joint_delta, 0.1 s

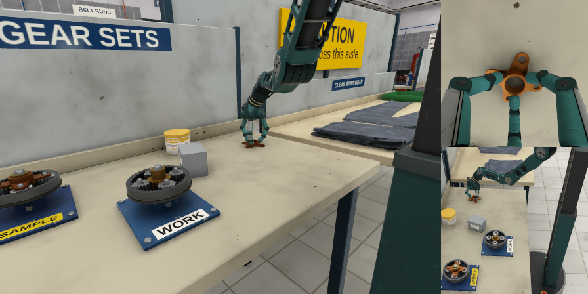R joints 24 33 54 27 -56 135, 580 -179 22, 0 0 -100, -98 -20 0, 42, tips 0 -30 151, 25 14 150, -25 14 150. Torso joints 778. Base. Camera -174 361 295, 85 -43 -31, -47 -88 -5

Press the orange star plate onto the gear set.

R500499497502504498502t500496502i505503503m495503503 B500500500
